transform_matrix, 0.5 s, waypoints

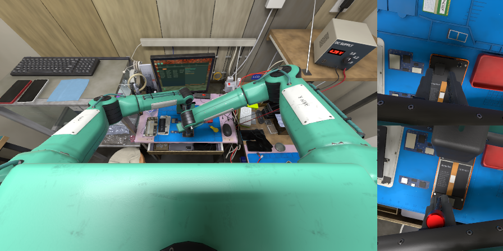R 489 18 67, 24 10 -97, 37 -93 -1, 6. L 595 17 45, -1 1 -100, 0 -100 -1, 26. Base. Head 0 60. Camera 123 -1 765, 49 0 -87, 0 -100 0
right matrix: 0.896 0.375 0.239 0.489 0.360 -0.927 0.103 0.018 0.261 -0.006 -0.965 0.067; gripper: 0.006
left matrix: 1.000 -0.001 -0.011 0.595 -0.001 -1.000 0.009 0.017 -0.011 -0.009 -1.000 0.045; gripper: 0.026
base: 0.000 0.000 0.000
head: -0.001 1.049

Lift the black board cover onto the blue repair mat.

right matrix: 0.896 0.375 0.239 0.489 0.360 -0.927 0.103 0.018 0.260 -0.006 -0.965 0.064; gripper: 0.000
left matrix: 1.000 -0.004 -0.004 0.595 -0.004 -1.000 0.001 0.019 -0.004 -0.001 -1.000 0.038
